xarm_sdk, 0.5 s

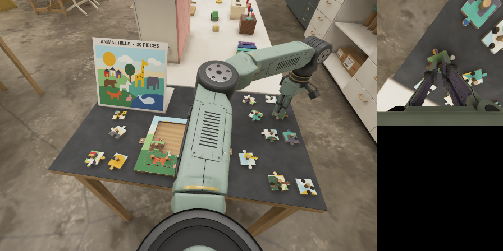R 804 -285 29, 0 0 -100, -67 74 0, 8. Base. Camera 233 12 529, 65 10 -75, 15 -99 0
arm.set_servo_cartesian([804.5, -284.7, 28.7, 179.8, 0.0, -138.1])
arm.set_gripper_position(59)
base.move(0.0, 0.0, 0.0)

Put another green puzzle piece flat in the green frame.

arm.set_servo_cartesian([800.0, -276.7, 57.5, 179.8, 0.0, -136.1])
arm.set_gripper_position(0)
base.move(0.1, 0.0, 0.0)
